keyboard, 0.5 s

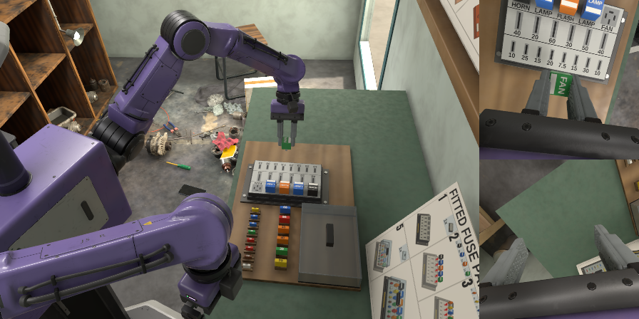R -80 613 299, 0 100 0, 48 0 88, 94. L 86 779 884, -5 94 -34, -99 0 14, 27. Base. Camera 905, -5 69 72, 100 7 0

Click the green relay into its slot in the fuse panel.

L> a27 s30 q21 x27
